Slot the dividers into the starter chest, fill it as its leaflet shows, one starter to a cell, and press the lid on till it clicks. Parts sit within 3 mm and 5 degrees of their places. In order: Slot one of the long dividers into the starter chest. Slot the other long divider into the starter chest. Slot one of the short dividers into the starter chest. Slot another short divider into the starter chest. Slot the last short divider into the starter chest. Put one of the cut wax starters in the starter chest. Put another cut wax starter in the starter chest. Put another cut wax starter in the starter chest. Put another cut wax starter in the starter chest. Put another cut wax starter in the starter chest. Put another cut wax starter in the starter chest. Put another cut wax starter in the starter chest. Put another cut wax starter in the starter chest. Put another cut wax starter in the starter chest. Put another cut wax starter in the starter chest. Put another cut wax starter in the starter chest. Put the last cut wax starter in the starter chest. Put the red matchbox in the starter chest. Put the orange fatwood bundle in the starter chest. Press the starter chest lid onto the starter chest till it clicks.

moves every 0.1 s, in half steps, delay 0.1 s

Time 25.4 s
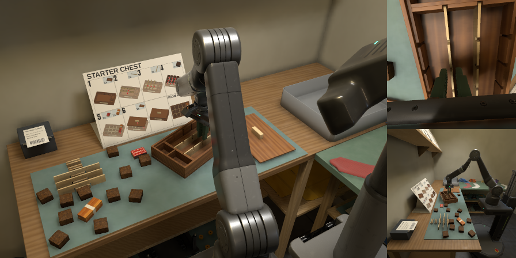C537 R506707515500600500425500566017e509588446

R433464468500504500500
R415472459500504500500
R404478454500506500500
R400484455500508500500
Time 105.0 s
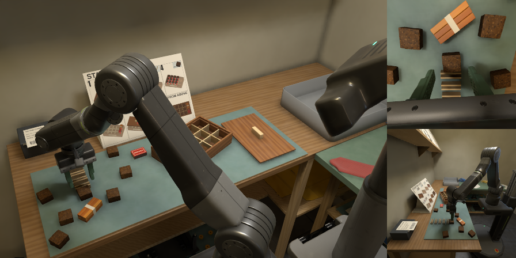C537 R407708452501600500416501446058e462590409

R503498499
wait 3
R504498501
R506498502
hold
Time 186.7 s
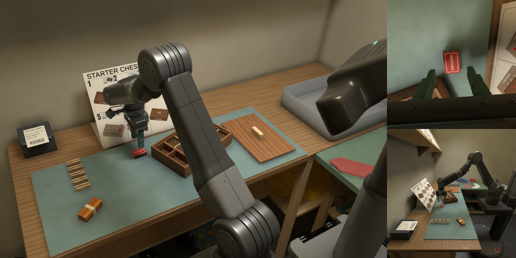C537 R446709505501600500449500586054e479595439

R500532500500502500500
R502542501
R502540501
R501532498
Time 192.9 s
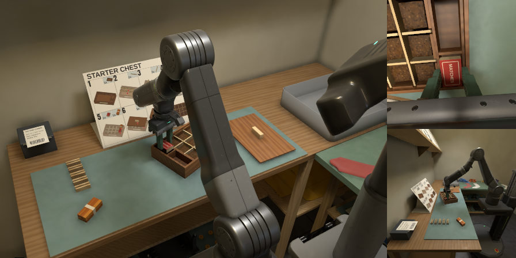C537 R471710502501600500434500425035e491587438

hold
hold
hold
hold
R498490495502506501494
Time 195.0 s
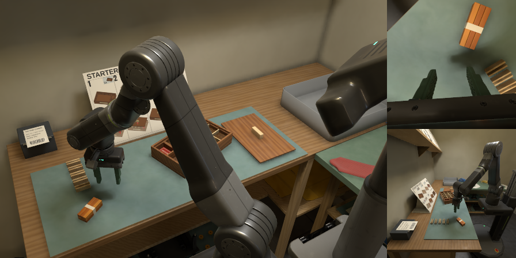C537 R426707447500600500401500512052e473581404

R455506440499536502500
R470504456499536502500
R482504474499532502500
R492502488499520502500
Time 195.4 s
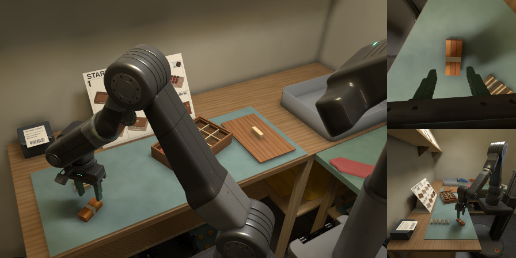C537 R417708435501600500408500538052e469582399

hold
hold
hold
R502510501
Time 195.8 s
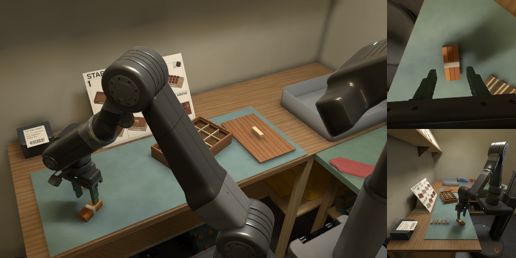C537 R416708435500600500410500544052e469582399

R504522501500498500500
R504536501
R502542501
R502536501
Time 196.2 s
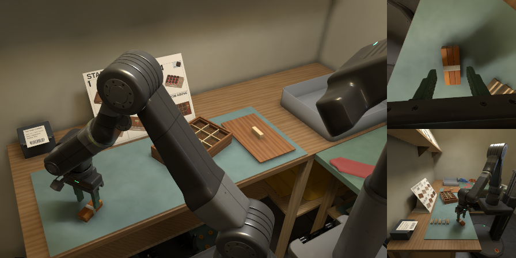C537 R416715435500600500410500543052e466584400

R504522500
R504510500
hold
hold
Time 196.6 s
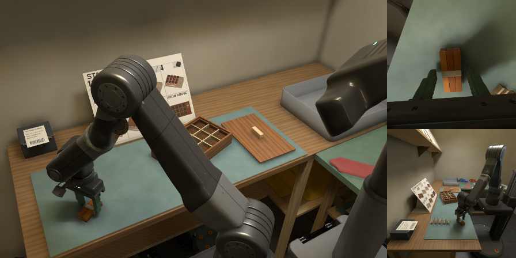C537 R416719435500600500410500543052e462587402

R503498499500500500474
hold
hold
hold
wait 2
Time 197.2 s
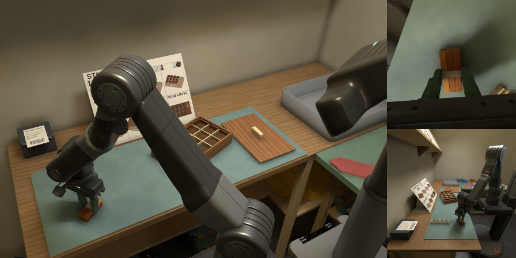C537 R416719435500600500410500543033e462587401

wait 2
R502486501500496500490
R504470501500490500500
R515450510500480500500
R533436521500470500500
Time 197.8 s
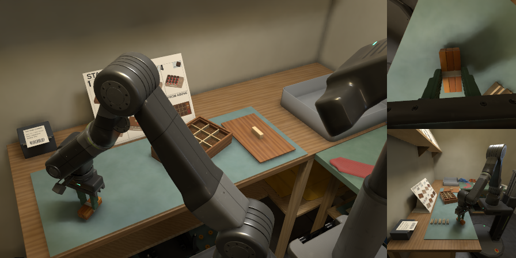C537 R417715435500600500407500538033e464586401

R554438538500466500500
R571448554500464500500
R580462563500464500500
R586476566500464500500
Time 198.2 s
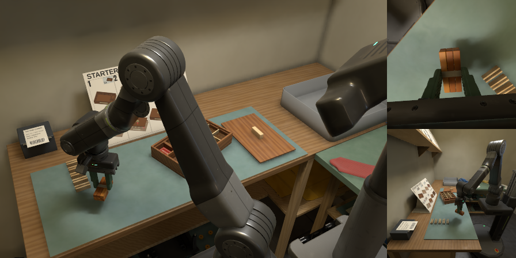C537 R429703445500600500401500512033e476578402

R588484566501462498500
R588490566501462498500
R588494566502462501500
R588500566502462501500
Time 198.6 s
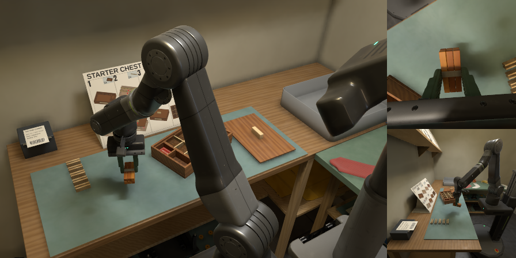C537 R448700460500600499401500484033e487575408

R588502566501462498500
R588504566501462498500
R587506568501464498500
R586510566503464499500
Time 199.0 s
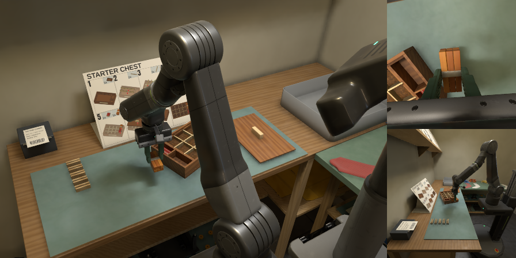C537 R470701476500600499412500453033e496575419

R577512560503464499500
R568510552500464500500
R548506536500466500500
R531504520501470498500
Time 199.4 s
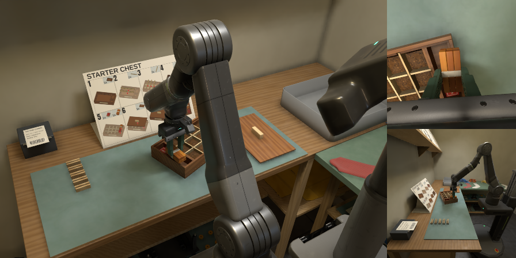C537 R484703488500600499428499431033e501577427

R514502508501480498500
R504500501
hold
hold
hold
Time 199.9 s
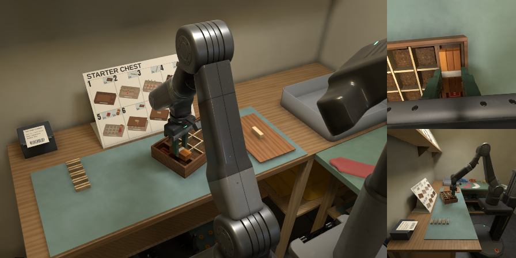C537 R486704489500600499434500425033e501577428

hold
R499498497
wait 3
R501506498
R501514498
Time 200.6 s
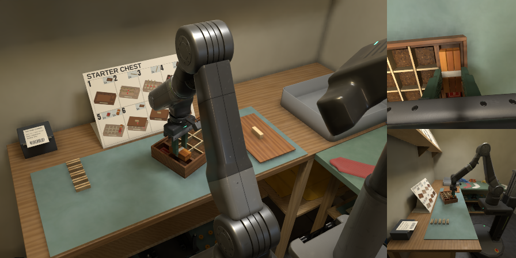C537 R486704489500600500434500425033e501577427

R501522496
R503524497
R503520499502500501500
R501514498502500501523
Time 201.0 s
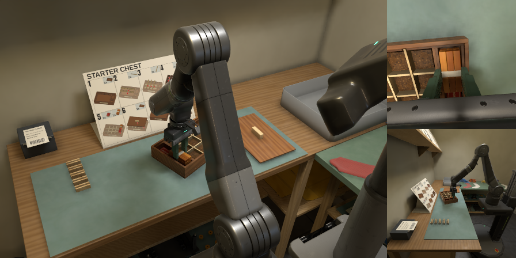C537 R486709489500600499434500425033e500579430

hold
hold
hold
hold
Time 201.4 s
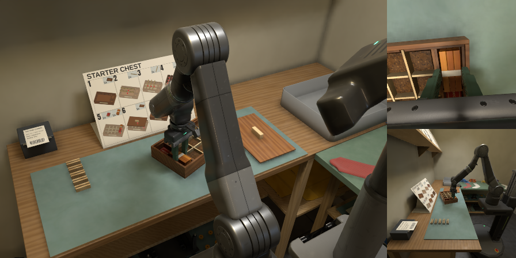C537 R486710489500600500434500425047e499580431

hold
hold
hold
R506490502500500500490
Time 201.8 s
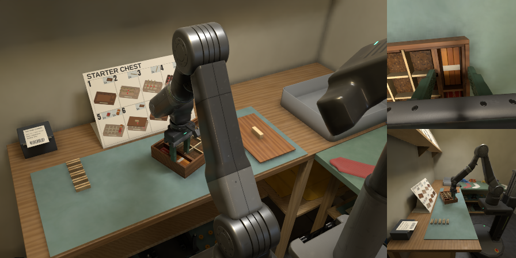C537 R486710489500600500434500425056e499580431

R513480505500502500500
R532478517
R554480532500504500500
R576484542500508500500
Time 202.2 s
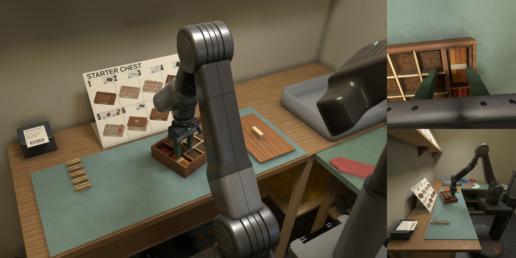C537 R491707492500600500433500426046e502579431

R586486549500510500500
R590488550500510500500
R591492553501512498500
R591494553501514498500
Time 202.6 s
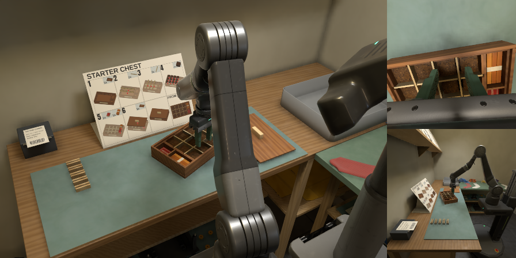C537 R510704503500600500428500431046e510580436

R591494553500514500500
R591496553500514500500
R589498552501514498500
R589498552503514499500
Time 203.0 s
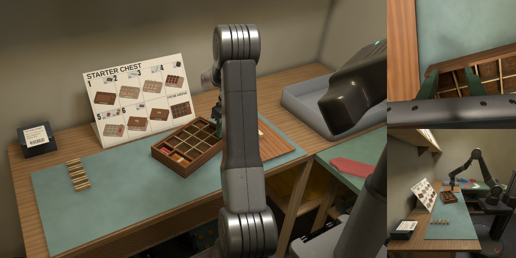C537 R530703515500600499421499439046e520584444

R589498552503514499500
R590502550501512498500
R587504551500510500500
R581504546500510500500
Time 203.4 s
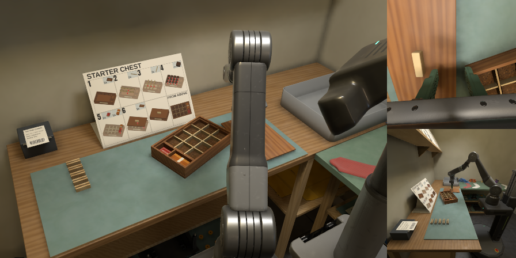C537 R550704527500600499415500447046e530591452

R569504538501508498500
R548502525503506499500
R527502515503504499500
R511500504
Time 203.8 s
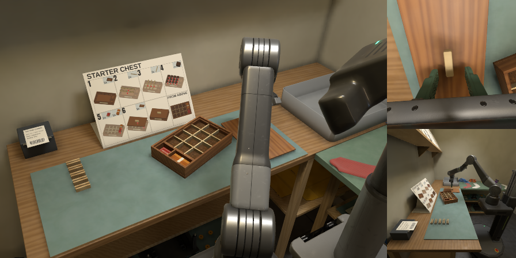C537 R564705535500600500412500452046e538598459

hold
R501498498500500500500
hold
R499498497
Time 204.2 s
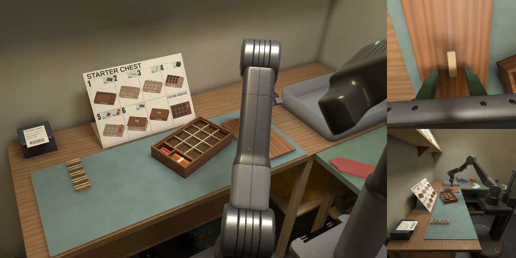C537 R564705535500600500412500453046e538599459

hold
hold
R498496499
R496496499
hold
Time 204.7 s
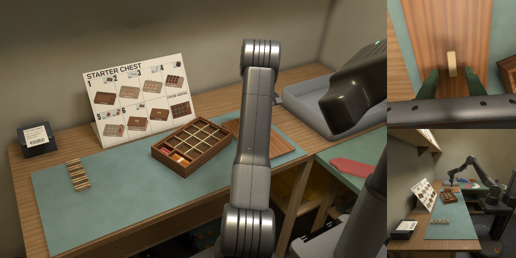C537 R564705535500600500412500453046e538599459

hold
hold
R500506496
R500518496
R499536497
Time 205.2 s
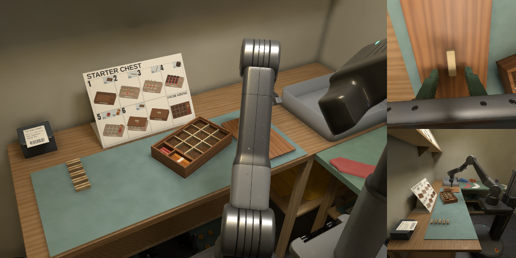C537 R564705535500600500412500453046e538599459

R499550497
R499550497
R501540498
R501528496
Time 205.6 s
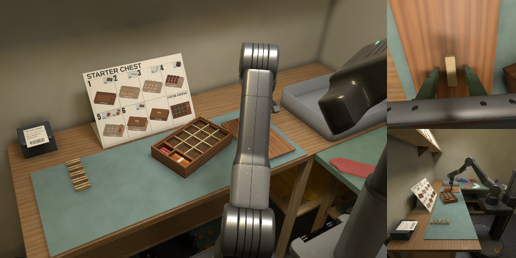C537 R564716535500600500412500453046e539604464

R499516497
R499506497
R499502497
hold
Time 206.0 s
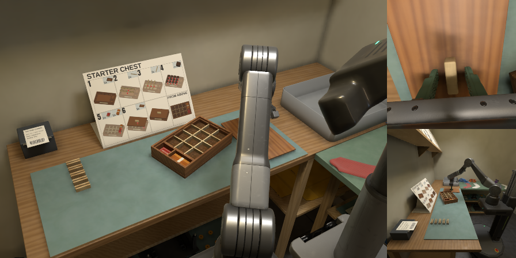C537 R564720535500600500412500453046e539606465

R499498497500500500464
hold
hold
hold
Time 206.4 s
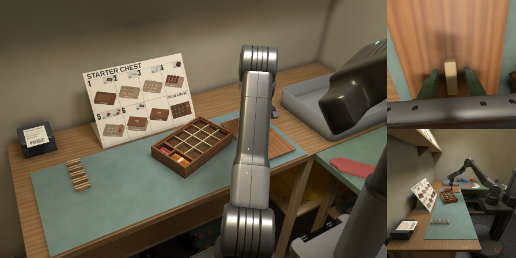C537 R564720535500600500412500453033e539606465

hold
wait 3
R499486497
R499470497
R497442497500508500500
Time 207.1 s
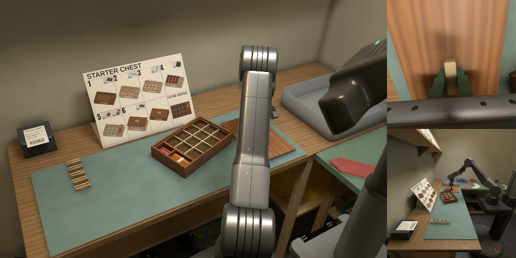C537 R564720535500600500412500453018e539605465

R491422495500516500500
R472420489502524501500
R451430483502532501500
R431446478500536500500
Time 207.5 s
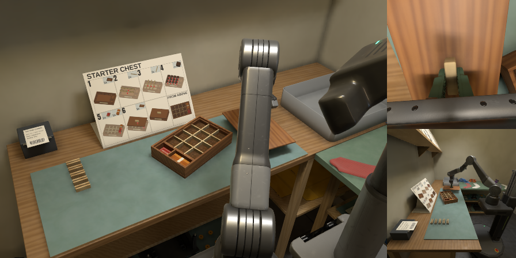C537 R561706534500600500407500463018e537598459

R420462473500536500500
R413478470500536500500
R411488470500536500500
R411496470500536500500
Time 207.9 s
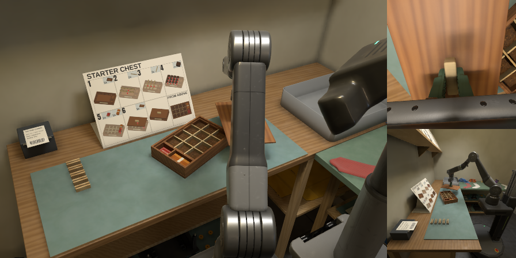C537 R544698529500600500400500491018e528590451

R411498470500538500500
R411504470500538500500
R413506470499536502500
R414510469499536502500
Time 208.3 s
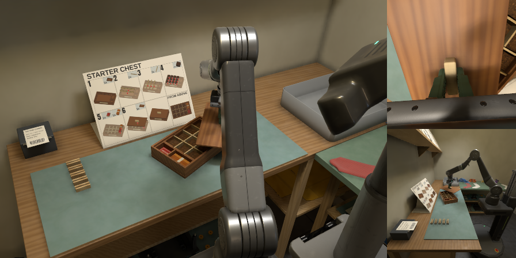C537 R525698523501600500402501520018e518586447

R413512470500536500500
R417512472500536500500
R427512474500536500500
R446508479502536501500
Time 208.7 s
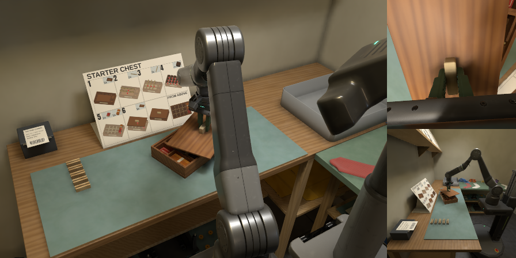C537 R506702517501600500412501547018e509586444

R466504487502534501500
R485498494499520502500
R497496497499506502500
hold
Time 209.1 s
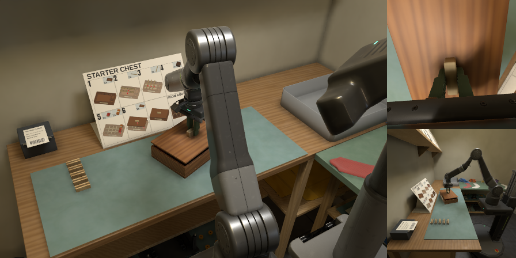C537 R497703514500600500425500566018e505586443

hold
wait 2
R501498498
R503498499
hold
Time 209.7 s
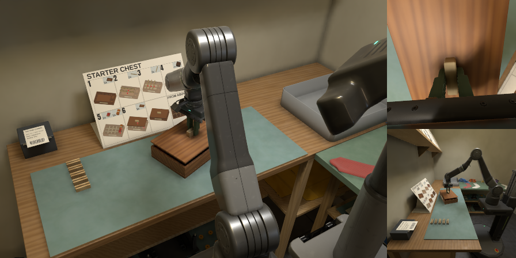C537 R497704514500600500425500566018e505586443

hold
hold
R499502497
R499508497
R499510497
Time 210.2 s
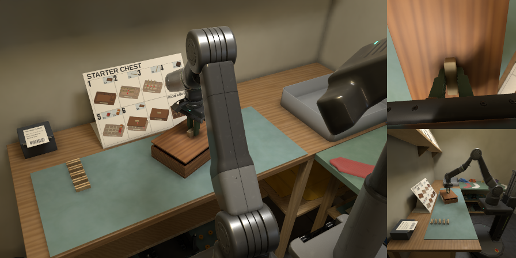C537 R498704514500600500425500566018e505586443

R499508497500502500500
R499508497
R501506498
R501502498
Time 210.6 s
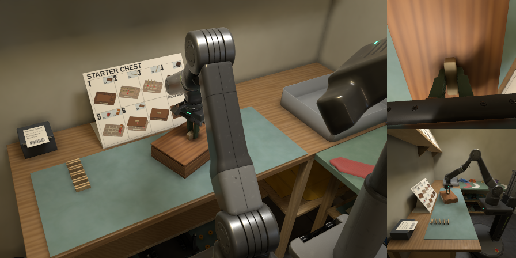C537 R497707514500600500425500567018e505587444

hold
hold
hold
R501502498
R501508498
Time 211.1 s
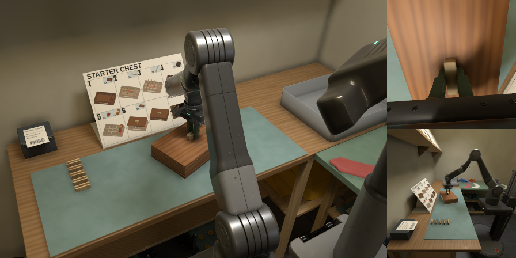C537 R497708514500600500425500567018e505588445

R501514498
R501520498
R501522498
R501524498
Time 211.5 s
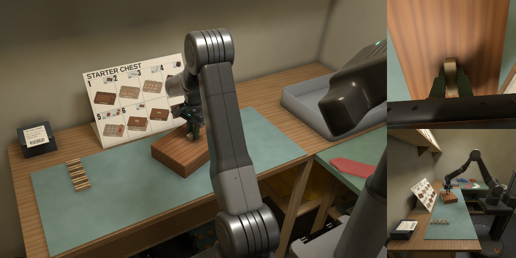C537 R497708514500600500425500566018e504588445

hold
hold
R501512498
R501504498
R501496498
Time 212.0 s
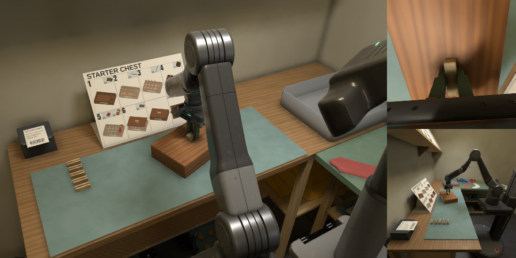C537 R497708514500600500425500566018e504588445

R501492498
hold
hold
R501494498500500500516
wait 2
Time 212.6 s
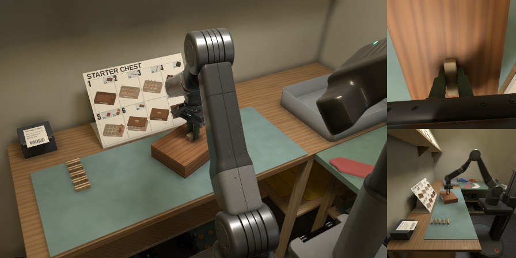C537 R497708514500600500425500566018e505588445

hold
hold
hold
R499494497500500500512
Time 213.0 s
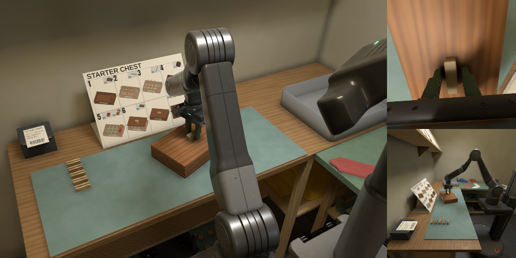C537 R497708514500600500425500566034e505588445

R499482497
R501462496
R501438496
R502418490
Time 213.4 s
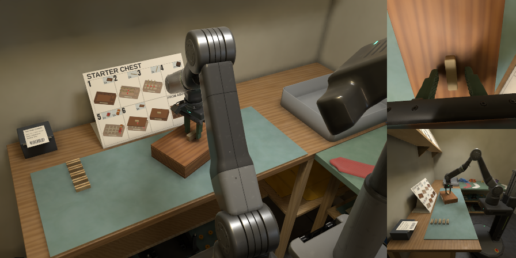C537 R497702514500600500425500566046e506584441

R504406478
R509410465
R512428453
R512452453
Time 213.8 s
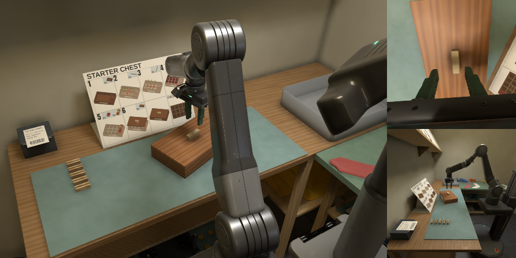C537 R499683509500600501425500566046e510575428

R508474462
R505488476
hold
hold
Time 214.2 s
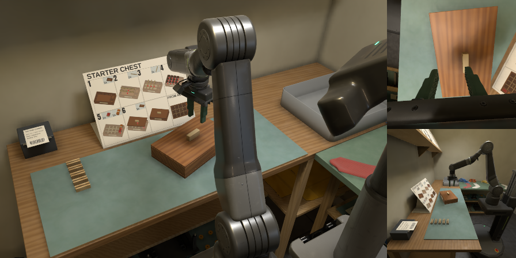C537 R500678502500600500425500566046e512572422

hold
hold
hold
hold
